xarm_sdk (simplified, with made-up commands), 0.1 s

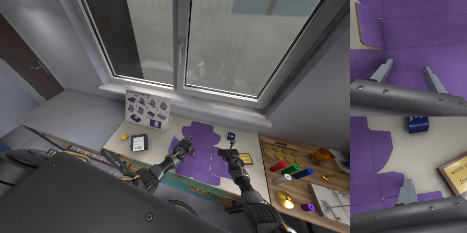R 613 -174 23, 50 0 -86, 6 -100 4, 0. L 526 75 17, 32 -8 -95, -24 -97 0, 75. Base. Camera 119 28 864, 62 24 -74, 36 -93 0
right.set_servo_cartesian([612.7, -173.6, 22.6, 177.3, -30.1, 4.9])
right.set_gripper_position(0)
left.set_servo_cartesian([526.2, 75.5, 17.1, -180.0, -19.0, -14.1])
left.set_gripper_position(579)
base.move(0.0, 0.0, 0.0)

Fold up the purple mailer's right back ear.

right.set_servo_cartesian([614.9, -165.4, 38.5, 177.8, -30.0, 4.9])
right.set_gripper_position(6)
left.set_servo_cartesian([522.6, 76.8, 0.1, -180.2, -18.0, -14.2])
left.set_gripper_position(578)
